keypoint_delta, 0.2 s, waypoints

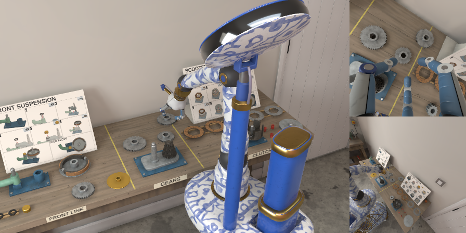R -32 983 1492, -27 86 43, 91 8 41, 51, tips 0 -34 147, 29 17 147, -29 17 147. Base. Camera 1162, -1 56 83, 100 2 0

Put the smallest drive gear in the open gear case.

R496517504491495504499497508i500500500m500500500
